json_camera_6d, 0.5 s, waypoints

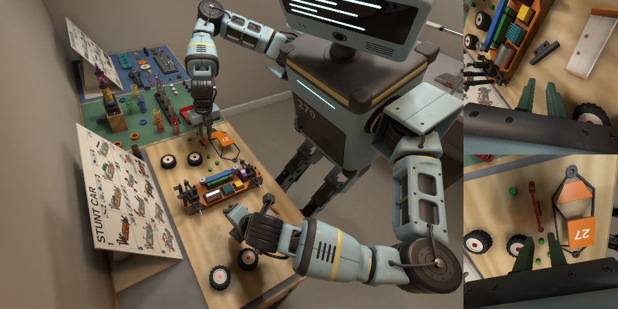R -106 -78 950, -4 68 73, 87 -34 36, 25. L 12 201 711, -28 16 95, 64 77 6, 21. Base. Camera 742, 4 -68 -73
{"right": {"position": [-0.106, -0.078, 0.950], "rotation": [-0.497, -0.648, 0.577, 0.867, -0.340, 0.364], "gripper": 0.025}, "left": {"position": [0.012, 0.201, 0.711], "rotation": [0.719, -0.616, 0.321, 0.635, 0.770, 0.056], "gripper": 0.021}, "base": [0.000, 0.000, 0.000]}

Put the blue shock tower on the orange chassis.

{"right": {"position": [-0.107, -0.080, 0.954], "rotation": [-0.462, -0.668, 0.583, 0.886, -0.316, 0.340], "gripper": 0.025}, "left": {"position": [0.080, 0.214, 0.701], "rotation": [0.981, 0.156, 0.111, -0.093, 0.895, -0.436], "gripper": 0.021}, "base": [0.000, 0.000, 0.000]}
